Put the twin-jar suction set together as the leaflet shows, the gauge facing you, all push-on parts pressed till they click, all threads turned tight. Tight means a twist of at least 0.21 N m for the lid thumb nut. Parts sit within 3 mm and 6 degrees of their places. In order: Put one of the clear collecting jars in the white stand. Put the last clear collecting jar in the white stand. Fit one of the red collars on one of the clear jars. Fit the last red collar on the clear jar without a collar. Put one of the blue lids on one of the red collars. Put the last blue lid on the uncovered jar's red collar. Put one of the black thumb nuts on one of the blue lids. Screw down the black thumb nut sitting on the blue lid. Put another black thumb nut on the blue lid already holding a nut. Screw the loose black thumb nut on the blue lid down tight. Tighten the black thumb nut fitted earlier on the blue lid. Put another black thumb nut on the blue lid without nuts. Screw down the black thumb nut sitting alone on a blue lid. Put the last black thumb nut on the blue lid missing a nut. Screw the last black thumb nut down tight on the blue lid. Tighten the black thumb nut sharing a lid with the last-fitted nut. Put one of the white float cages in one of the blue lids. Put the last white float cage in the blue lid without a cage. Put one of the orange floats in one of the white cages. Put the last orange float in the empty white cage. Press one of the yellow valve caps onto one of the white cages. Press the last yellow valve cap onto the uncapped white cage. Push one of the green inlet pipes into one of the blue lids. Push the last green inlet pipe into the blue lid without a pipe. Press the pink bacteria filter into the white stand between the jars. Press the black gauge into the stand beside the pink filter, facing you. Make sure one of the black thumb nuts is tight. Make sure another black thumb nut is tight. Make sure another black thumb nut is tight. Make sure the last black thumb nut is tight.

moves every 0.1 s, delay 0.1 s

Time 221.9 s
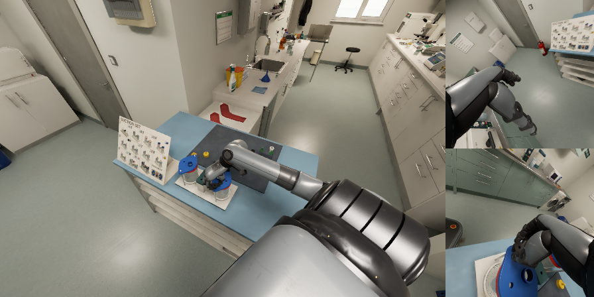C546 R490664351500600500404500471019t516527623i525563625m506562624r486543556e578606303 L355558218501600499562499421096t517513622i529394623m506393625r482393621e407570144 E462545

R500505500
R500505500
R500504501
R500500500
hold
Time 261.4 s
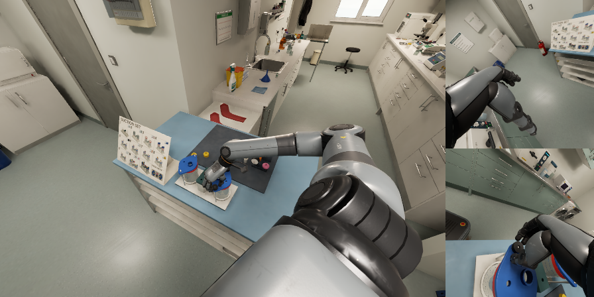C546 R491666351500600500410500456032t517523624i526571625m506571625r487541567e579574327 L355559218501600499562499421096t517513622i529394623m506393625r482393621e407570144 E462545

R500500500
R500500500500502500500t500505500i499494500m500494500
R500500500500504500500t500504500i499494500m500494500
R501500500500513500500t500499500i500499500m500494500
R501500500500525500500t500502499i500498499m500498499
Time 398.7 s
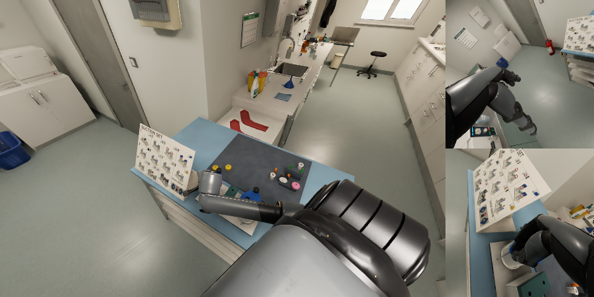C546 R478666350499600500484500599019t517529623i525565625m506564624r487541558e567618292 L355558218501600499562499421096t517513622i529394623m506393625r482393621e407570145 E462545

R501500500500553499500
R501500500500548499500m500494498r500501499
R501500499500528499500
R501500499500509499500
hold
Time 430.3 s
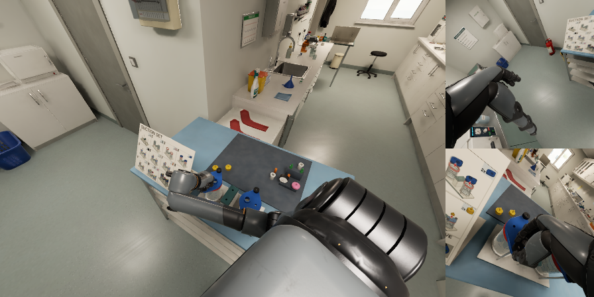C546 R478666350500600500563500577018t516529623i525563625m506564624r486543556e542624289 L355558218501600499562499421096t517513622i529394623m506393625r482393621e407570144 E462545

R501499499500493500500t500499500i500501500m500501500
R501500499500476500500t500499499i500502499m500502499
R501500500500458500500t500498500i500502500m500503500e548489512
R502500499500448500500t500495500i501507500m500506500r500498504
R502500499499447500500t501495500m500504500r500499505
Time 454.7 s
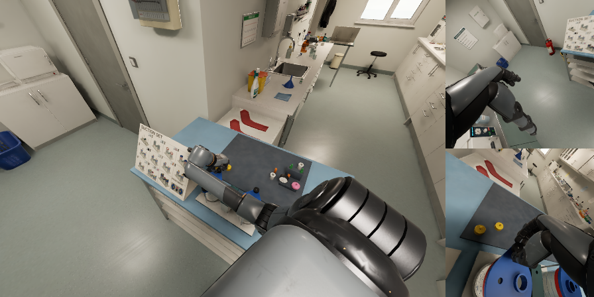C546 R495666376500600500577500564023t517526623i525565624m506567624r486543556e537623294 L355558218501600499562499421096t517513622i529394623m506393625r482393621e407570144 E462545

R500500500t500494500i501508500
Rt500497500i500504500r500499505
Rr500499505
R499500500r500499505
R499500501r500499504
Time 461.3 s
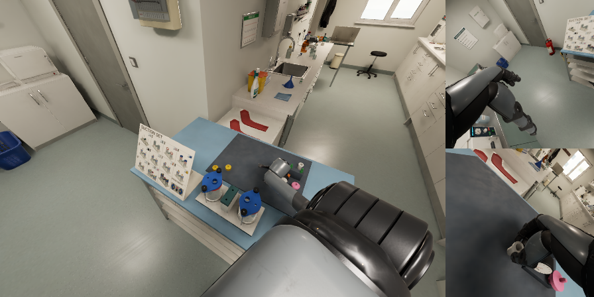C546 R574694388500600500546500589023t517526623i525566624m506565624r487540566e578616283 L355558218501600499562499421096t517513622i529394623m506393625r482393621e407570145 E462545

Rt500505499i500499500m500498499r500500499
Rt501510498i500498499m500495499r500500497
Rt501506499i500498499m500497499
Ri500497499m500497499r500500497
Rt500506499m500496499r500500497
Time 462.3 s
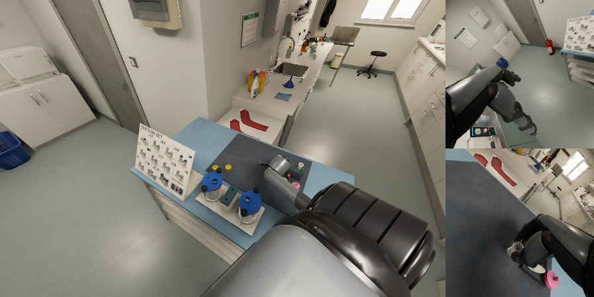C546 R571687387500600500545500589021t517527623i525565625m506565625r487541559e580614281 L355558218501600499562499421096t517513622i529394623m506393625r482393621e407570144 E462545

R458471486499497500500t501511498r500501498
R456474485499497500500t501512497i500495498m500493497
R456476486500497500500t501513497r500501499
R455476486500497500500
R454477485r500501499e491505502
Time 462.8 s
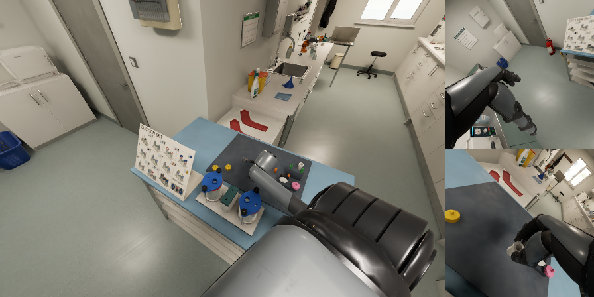C546 R549672380500600500540499591020t517527623i525564624m506564624r487542557e580616277 L355558218501600499562499421096t517513622i529394623m506393625r482393621e407570145 E462545

R455477485499498500500
R455478485499497500500
R453479485499497500500
R454480485500497500500
R454481485500497500500e481506510
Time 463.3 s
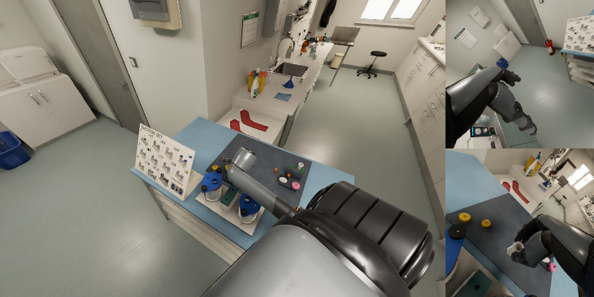C546 R523659372500600500536500593020t517527624i525564624m506564624r486543556e572620278 L355558218501600499562499421096t517513622i529394623m506393625r482393621e407570145 E462545

R454481485500497500500e479506512
R453482485499497501500e476506512
R454485485499497501500e474506512
R456489486500498500500e474505510
R467498489500498500500
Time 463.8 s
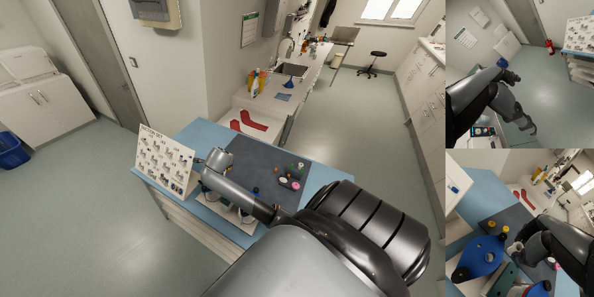C546 R498650363500600500531500595020t517527624i525564624m506564624r486543556e560623284 L355558218501600499562499421096t517513622i529394623m506393625r482393621e407570144 E462545

R479505493
R491506497
hold
R501500500
hold
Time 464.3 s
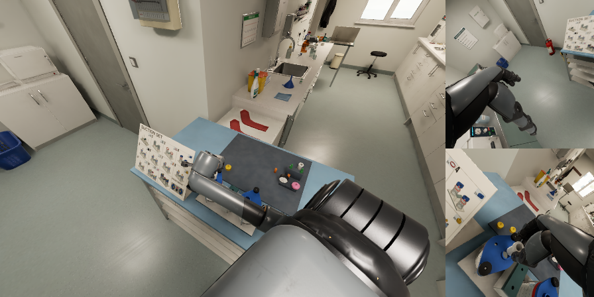C546 R490652361500600500530500595020t516527624i525564624m506564624r486543556e554624285 L355558218501600499562499421096t517513622i529394623m506393625r482393621e407570144 E462545

hold
R500502500499500499500
R500504499499500498500
R499505499
R500506500499500499500
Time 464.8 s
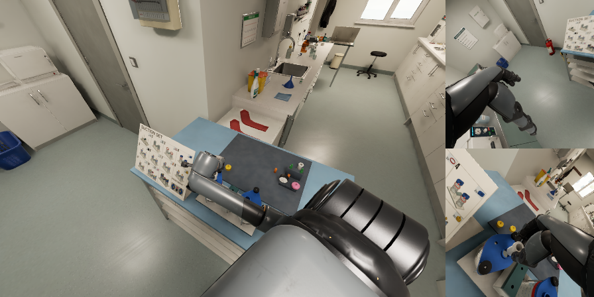C546 R490653360501600499530501595020t517527624i525564624m506564624r486543556e554624286 L355558218501600499562499421096t517513622i529394623m506393625r482393621e407570145 E462545

R500506500
R500505500
R500505500
R500505500
R500505500
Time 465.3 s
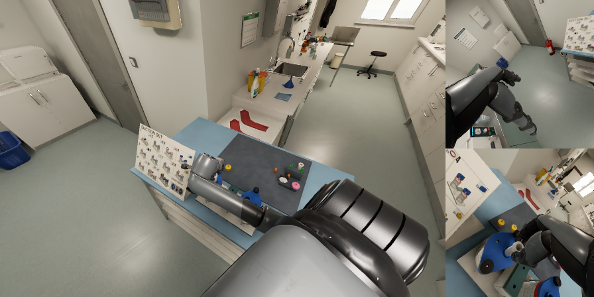C546 R490656360502600498530501595020t517527624i525564624m506564624r486543556e553624285 L355558218501600499562499421096t517513622i529394623m506393625r482393621e407570145 E462545

R501505500
R501506500
R500506500
R500505499
R500505499
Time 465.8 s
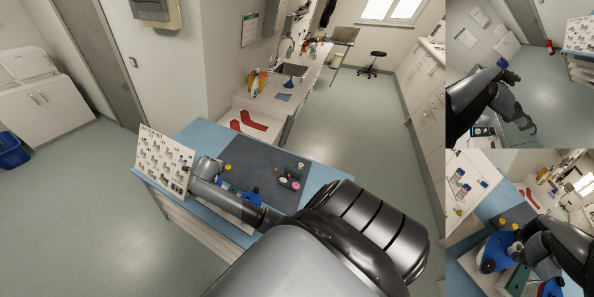C546 R490659360502600498530501595020t517527624i525564624m506564624r486543556e554625285 L355558218501600499562499421096t517513622i529394623m506393625r482393621e407570144 E462545

R500506500
R500506500
R500505500
R500505500
R500505500
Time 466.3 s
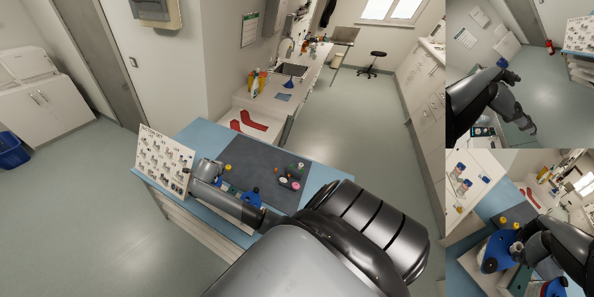C546 R490662360502600498530501595020t517527624i525564624m506564624r486543556e554625284 L355558218501600499562499421096t517513622i529394623m506393625r482393621e407570144 E462545

R500506500
R500506500
R500505500
R501505500
R501505500
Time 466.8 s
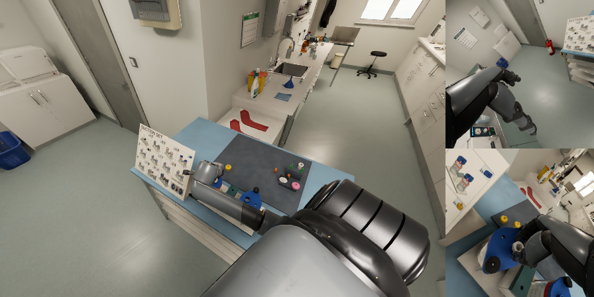C546 R490665360502600498530501595020t517527624i525564624m506564624r486543556e554625284 L355558218501600499562499421096t517513622i529394623m506393625r482393621e407570144 E462545

hold
R500501499
hold
hold
Rt501510498i500497500m500494498
Rt500503499i500499500m500498499
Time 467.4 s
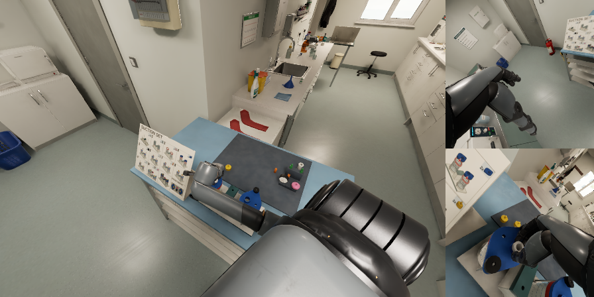C546 R490666360502600498530501595020t517528623i525564624m506565624r486543556e554625283 L355558218501600499562499421096t517513622i529394623m506393625r482393621e407570144 E462545

Rt500499500i500501500m500501500
Rt500498500m500501500
Rt500498500i500502500m500502500
Rt500498500i500502500m500502500
Rt500494500i501506500m500507500r500499502
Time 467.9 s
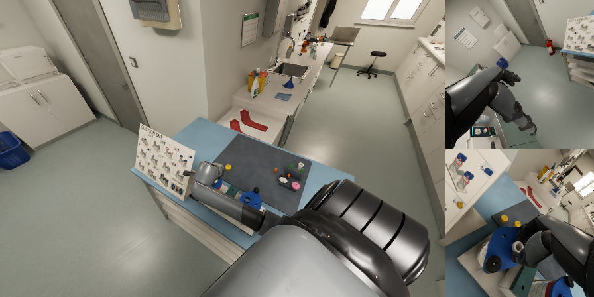C546 R490666360502600498530501595024t517526624i525566624m506567625r486543556e554625283 L355558218501600499562499421096t517513622i529394623m506393625r482393621e407570145 E462545

Rt500491500i501512500m500510500r500499505
Ri501512500m500508500r500498507
Ri500505501r500498506
Rr500499505
Ri500498500
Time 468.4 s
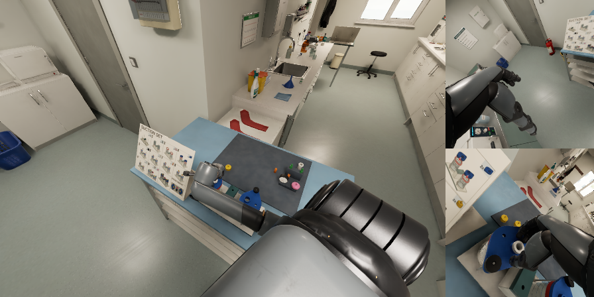C546 R490666360502600498530501595044t517517624i526579624m506577625r487540563e554625283 L355558218501600499562499421096t517513622i529394623m506393625r482393621e407570145 E462545

Rr500500502
hold
Rr500500501
R500499500
R501496501
R503486502e504498504
R509477503500499500500
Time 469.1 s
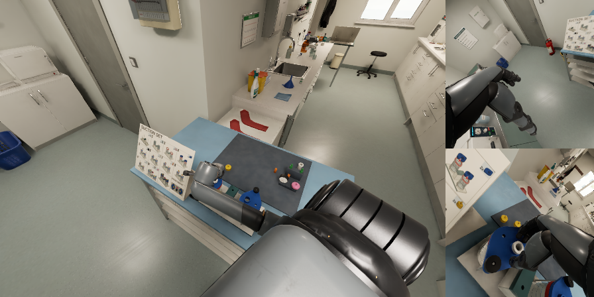C546 R490665360502600498530501595044t516516624i526577624m506577625r487540566e554625283 L355558218501600499562499421096t517513622i529394623m506393625r482393621e407570145 E462545

R524477508500497500500
R538481513500495500500
R546484516500494500500
R548486517500494500500
R549487518500495500500e533487497
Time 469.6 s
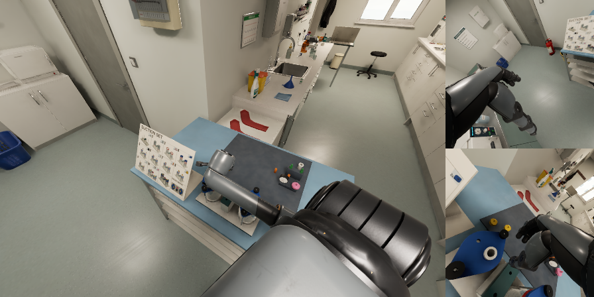C546 R505654366502600498523501597044t517516624i526577624m506577625r487540566e565622283 L355559218501600499562499421096t517513622i529394623m506393625r482393621e407570145 E462545

R547488518500495500500e532485496
R547489518500495500500e529485494
R548490517500495500500e527485494
R549490517501495500500
R548490517501495500500
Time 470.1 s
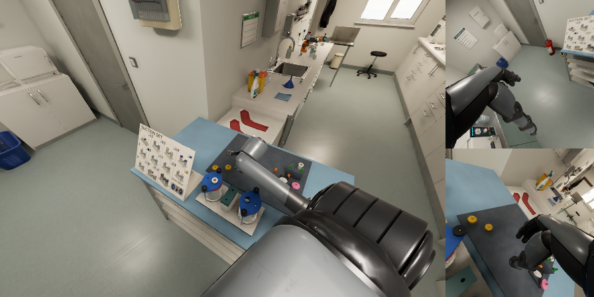C546 R531648375502600498513502599044t517516624i526577624m506577625r487540566e582614281 L355558218501600499562499421096t517513622i529394623m506393625r482393621e407570144 E462545

R548490517500495500500
R548490517500495500500
R549490518501495500500
R548491517501495500500
R548491517500495500500
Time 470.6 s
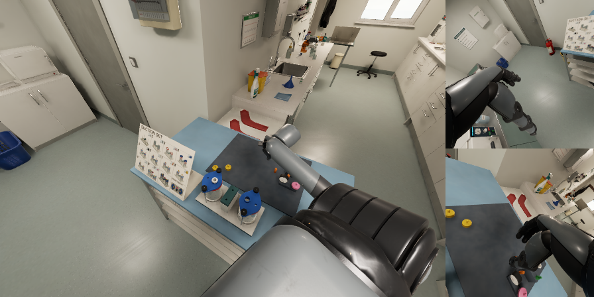C546 R557642385502600499503501600044t517516624i526577624m506577625r487540566e592605279 L355558218501600499562499421096t517513622i529394623m506393625r482393621e407570144 E462545

R548491517500495500500e515481505
R548491518500494500500
R549491518501495500500
R549491518501495500500
R549492517500495500500
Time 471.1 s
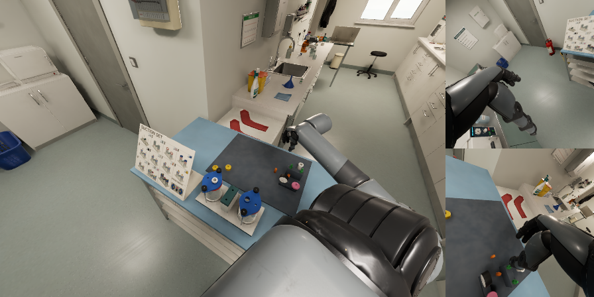C546 R584638394501600499493501600044t517516624i526577624m506577625r487540566e599596282 L355558218501600499562499421096t517513622i529394623m506393625r482393621e407570145 E462545

R548491517500495500500
R548491517501495500500
R547492517501495500500
R544493516500495500500
R535494512500496500500
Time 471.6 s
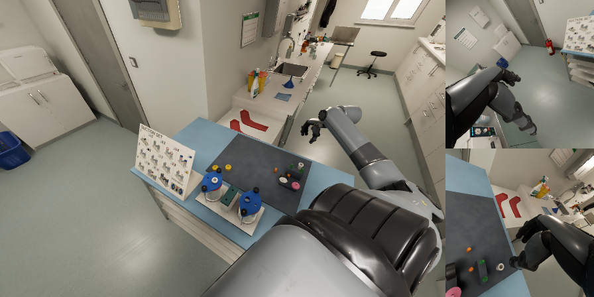C546 R610634404500600500482500598044t517516624i526577624m506577625r487540566e601587293 L355558218501600499562499421096t517513622i529394623m506393625r482393621e407570145 E462545

R525496509500497499500
R513498504
R504498501
hold
hold
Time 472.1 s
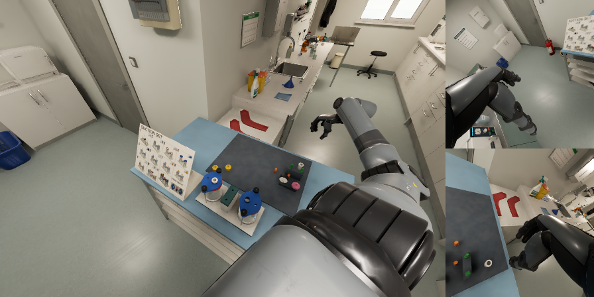C546 R621632408501600499478501597044t517516624i526577624m506577625r487540566e599582301 L355558218501600499562499421096t517513622i529394623m506393625r482393621e407570144 E462545

R500501500
R500504500 L500503500
R500508500e501507499 L500508500e500508500
R500513500e501514499 L500513500e499514500
R500518500e501519500 L500518500e499519501
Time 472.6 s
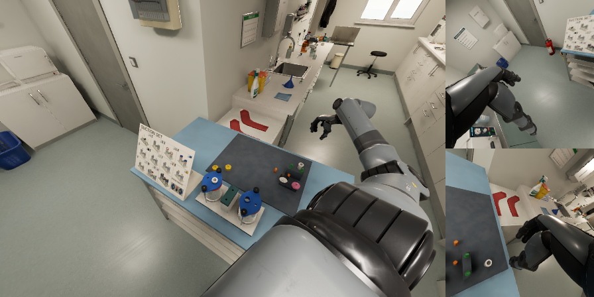C546 R621632408501600500478501598044t517516624i526577624m506577625r487540566e599582301 L355559218500600499562499421096t517513622i529394623m506393625r482393621e407571144 E462545

R500522500e500522500 L500522500e500522500
R500526500e499524500 L500526500e502525499
R500527500e499524500 L500527500e502525499
R500524500e499523500 L500524500e501523500
R500521500e500521500 L500521500e500521500
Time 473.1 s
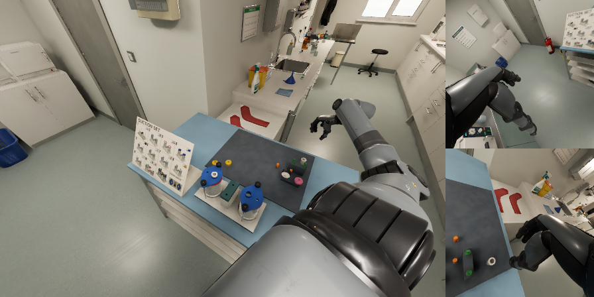C546 R622633408501600500478501598044t517516624i526577624m506577625r487540566e599583302 L355560218501600499562499421096t517513622i529394623m506393625r482393621e408571144 E462545

R500520500e500521500 L500521500e500521500
R500520500e500521500 L500521500e500521500
R500521500e500521500 L500521500e500521500
R500521500e500522500 L500521500e500521500
R500521500e500522499 L500521500e500521500
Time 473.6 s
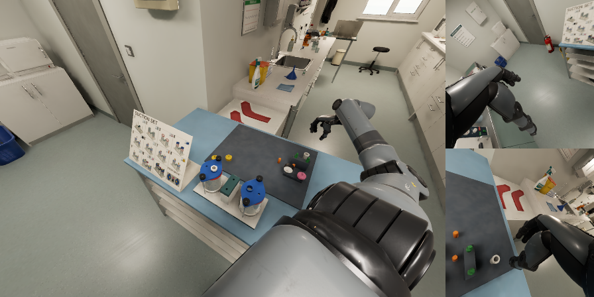C546 R622633408501600500478501598044t517516624i526577624m506577625r487540566e599583302 L355560218501600499562499421096t517513622i529394623m506393625r482393621e408571144 E462545

R500522500e500522500 L500522499e500522500
R500521500e500521500 L500521499e500522500
R500521500e500521500 L500521500e500522500
R500521500e500521500 L500522500e500521500
R500521500e500522499 L500521500e500521500
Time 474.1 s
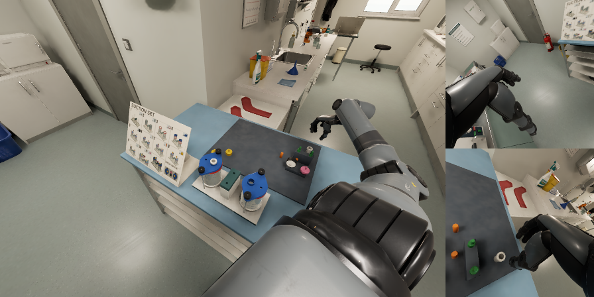C546 R622633408501600500478501598044t517516624i526577624m506577625r487540566e599583302 L355560218501600499562499421096t517513622i529394623m506393625r482393621e407571144 E462545

R500521500e500522499 L500521500e499521501
R500519500e501521499 L500518500e498520501
R500514500e501518499 L500514500e497517501
R500508500e501512499 L500509500e499510502
hold
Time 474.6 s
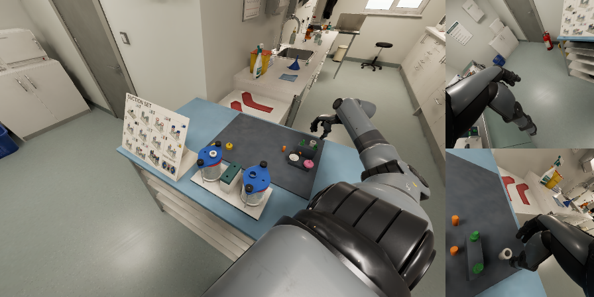C546 R621632408501600500478501598044t517516624i526577624m506577625r487540566e599582302 L355558218501600499562499421096t517513622i529394623m506393625r482393621e407570144 E462545

hold
R500501499
hold
hold
R500512500501500501500
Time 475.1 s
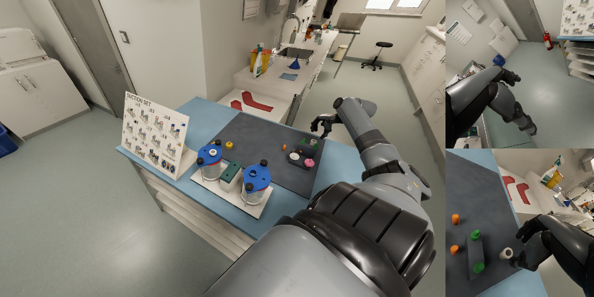C546 R621631408501600500478501598044t517516624i526577624m506577625r487540566e599582301 L355558218501600499562499421096t517513622i529394623m506393625r482393621e407570145 E462545

R500523500
R500526500 L500500500
R500523500
R500519500
R500514500
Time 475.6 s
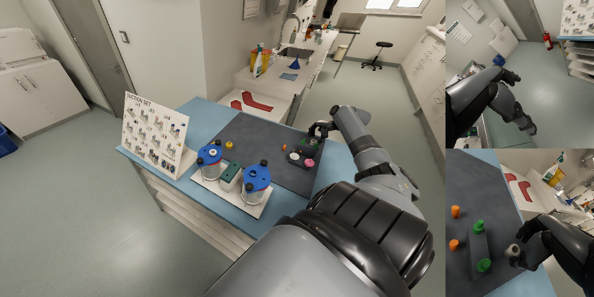C546 R621641408500600500478500598044t517516624i526577624m506577625r487540566e597586302 L355558218501600499562499421096t517513622i529394623m506393625r482393621e407570144 E462545

R499508500
hold
hold
hold
Rt500505500i500496500m500495500
hold
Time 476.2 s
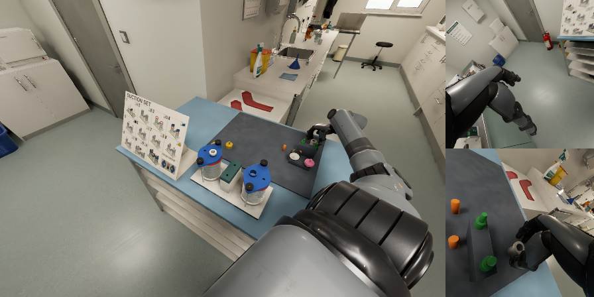C546 R621645408500600500478500598044t517516624i526577624m506577625r487540566e595587303 L355558218501600499562499421096t517513622i529394623m506393625r482393621e407570144 E462545

Rt500505500i500496500m500495500
Rt500504500i500496500m500495500
Rt500504500i500496500m500495500
Rt500504500i500496500m500495500
Rt500504500i500496500m500495500
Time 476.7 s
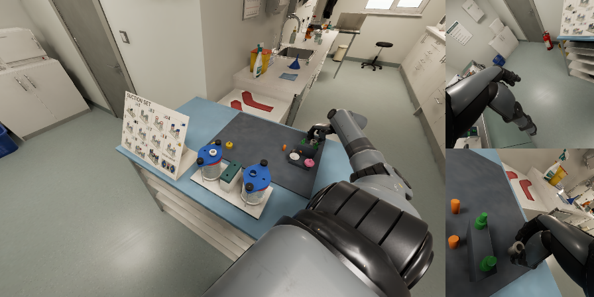C546 R621645408500600500478500598030t517523624i526570624m506568625r487540566e595587303 L355558218501600499562499421096t517513622i529394623m506393625r482393621e407570144 E462545

Rt500504500i500496500m500495500
Rt500504500i500496500m500495500
Rt500499500i500496500m500500499
Ri500496500m500500499
Ri500496500
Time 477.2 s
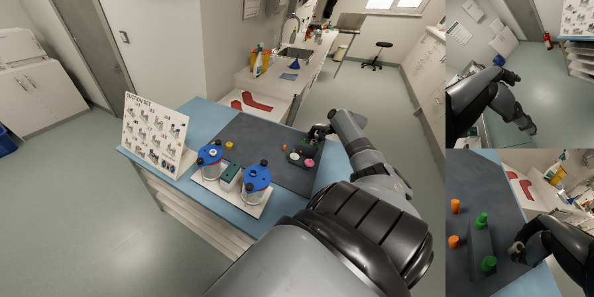C546 R621645408500600500478500598024t517525624i525565624m506565625r487540566e595587303 L355558218501600499562499421096t517513622i529394623m506393625r482393621e407570145 E462545

Rt501506499i500500499m500498500
Rt501511498i500499499m500496499r500500498
Rt501509498i500500499r500500497
Rt500508499i500498500m500496499
Rt500508498i500496499m500495498r500500497
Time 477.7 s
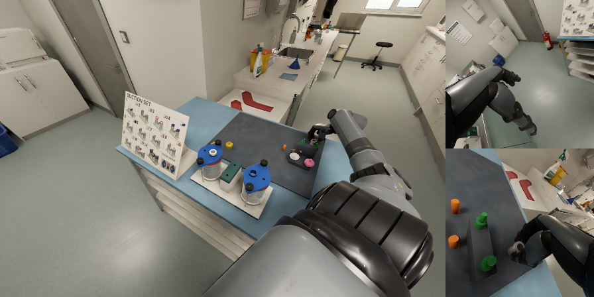C546 R621645408500600500478500598021t517527623i525565624m506565625r487540564e595587303 L355558218501600499562499421096t517513622i529394623m506393625r482393621e407570144 E462545

R501499500t500509498m500494498r500500497
R500491500500499500500
R499478500500498500500r500500497
R493467498500495500500
R482461495500491500500
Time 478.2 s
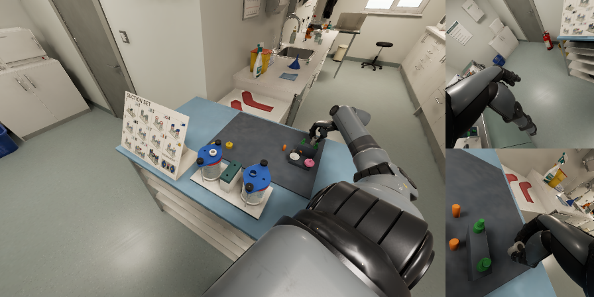C546 R621639408500600500476500597020t517527623i525564624m506565625r487540560e597585302 L355558218501600499562499421096t517513622i529394623m506393625r482393621e407570144 E462545

R472461493500488500500r500501498
R464465491499487501500t501511497i500496499m500493497
R458471490499487501500t501512497i500495499r500501498
R455475490500487500500t501513497m500492497r500501499e507496490
R454478489500487501500r500501499
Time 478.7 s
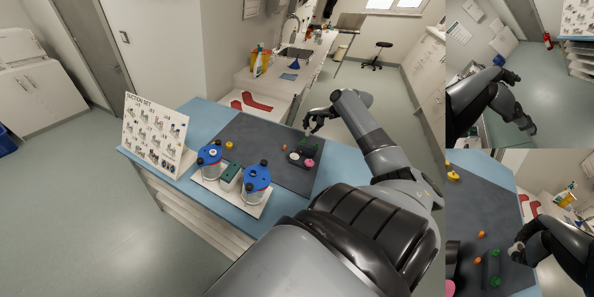C546 R603620403500600501455500589020t517527623i525564624m506564624r487541557e602582297 L355558218501600499562499421096t517513622i529394623m506393625r482393621e407570144 E462545

R453480488499487501500r500501499
R452483488499487501500r500501499
R451485489500487501500
R450486489500487501500
R450486489499488501500
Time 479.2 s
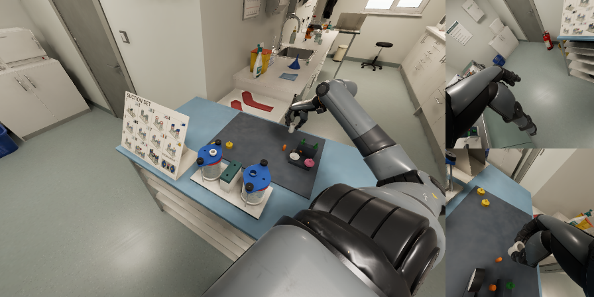C546 R577610397500600501435499576020t517528623i525564624m506564624r486543556e603582294 L355558218501600499562499421096t517513622i529394623m506393625r482393621e407570144 E462545

R450487488499487500500e499494507
R451489488500487500500
R450490488500487501500
R450490489500488501500
R450492488500488500500
